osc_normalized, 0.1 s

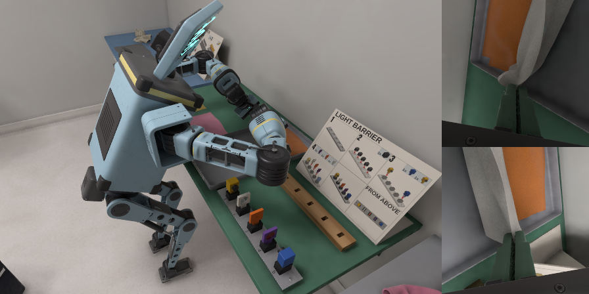R 540 -249 99, 59 -1 -81, 81 1 59, 2. L 539 -38 101, 60 1 -80, -80 -2 -60, 2. Base. Camera -126 -992 830, 35 70 -62, 89 -45 0

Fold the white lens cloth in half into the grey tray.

[-0.039, -0.002, -0.030, 0.003, 0.009, 0.000, 1.00, -0.037, 0.000, -0.030, 0.002, 0.010, 0.001, 0.98, 0.000, 0.000, 0.000]
